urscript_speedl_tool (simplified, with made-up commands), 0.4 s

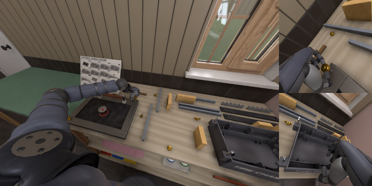R 502 413 91, 0 100 0, 60 0 80, 18, tips 17 24 106, 17 70 107, 7 44 74, -10 40 66, -21 39 60. L -33 534 523, 0 100 0, -63 0 -78, 11, tips 18 -29 106, 18 -64 108, 6 -45 62, -10 -42 56, -22 -42 51. Base. Head 28 42. Camera 596, 0 67 74, 100 0 0

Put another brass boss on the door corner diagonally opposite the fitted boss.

right: speedl(in_tool([0.000, 0.000, 0.000, 0.00, 0.00, 0.00]), a=5)
right: rq_move(208)
right: set_thumb([0.000, 0.000, 0.000])
right: set_index([0.000, 0.000, 0.000])
right: set_middle([0.000, 0.000, 0.000])
right: set_ring([0.000, 0.000, 0.000])
right: set_little([0.000, 0.000, 0.000])
left: speedl(in_tool([-0.005, 0.000, 0.011, 0.00, 0.00, 0.00]), a=5)
left: rq_move(255)
left: set_thumb([0.000, 0.000, 0.000])
left: set_index([0.000, 0.000, 0.000])
left: set_middle([0.000, 0.000, 0.000])
left: set_ring([0.000, 0.000, 0.000])
left: set_little([0.000, 0.000, 0.000])
set_base([0.000, 0.000, 0.000])
set_head([0.00, 0.00])
